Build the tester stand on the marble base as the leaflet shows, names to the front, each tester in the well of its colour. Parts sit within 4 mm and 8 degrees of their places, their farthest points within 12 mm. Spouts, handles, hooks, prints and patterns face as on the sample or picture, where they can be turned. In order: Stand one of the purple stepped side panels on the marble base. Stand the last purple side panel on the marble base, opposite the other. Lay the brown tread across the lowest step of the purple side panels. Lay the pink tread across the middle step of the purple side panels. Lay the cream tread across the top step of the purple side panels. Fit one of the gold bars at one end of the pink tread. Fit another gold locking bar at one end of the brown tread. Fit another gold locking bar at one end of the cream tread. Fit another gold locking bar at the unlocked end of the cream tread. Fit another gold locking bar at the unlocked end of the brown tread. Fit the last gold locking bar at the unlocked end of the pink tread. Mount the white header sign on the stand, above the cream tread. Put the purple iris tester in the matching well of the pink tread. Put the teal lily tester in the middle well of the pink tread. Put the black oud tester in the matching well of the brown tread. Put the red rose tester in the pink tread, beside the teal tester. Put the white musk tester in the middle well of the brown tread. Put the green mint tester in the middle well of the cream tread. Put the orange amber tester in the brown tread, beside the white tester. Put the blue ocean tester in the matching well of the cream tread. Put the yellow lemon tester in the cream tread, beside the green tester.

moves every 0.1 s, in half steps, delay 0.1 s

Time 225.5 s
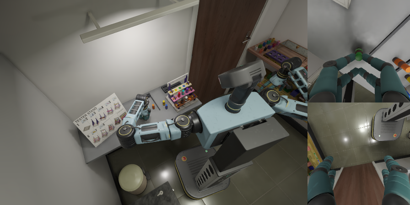C554 R676708410500600500404500473111t519434631i519566631m481566631r481434631e696682343 L463749396500600500537500593010t519513630i519487630m481494627r481505627e451673323

L541436526500512500500t500489495i500518492m500509495r500490495
Re500498500 L565428543500520500500t500491496i500516493m500507496r500492496e496484550
L589430558500528500500t500492497i500514494m500506497r500494497e496480577
L600434568500532500500e500476595
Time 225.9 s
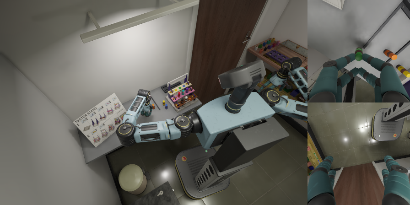C554 R676708410500600500404500473111t519434631i519566631m481566631r481434631e696682343 L471738401500600500545500589011t519513630i519487630m481493628r481505628e450671331

L605436571500534500500e508472606
L606436569499538497500
L604434565499540497500i500515494
L603430563501544498500
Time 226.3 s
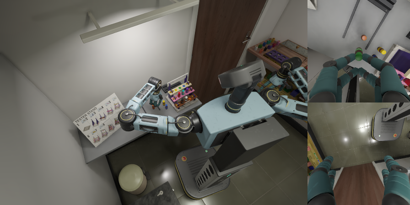C554 R676708411500600500404500473111t519434631i519566631m481566631r481434631e696682343 L490727414500600500564501577011t519514630i519487630m481493628r481505628e453665351

L603428563500548500500
L604432564500550500500
L608448565501548498500e564468601
L611466569501546498500
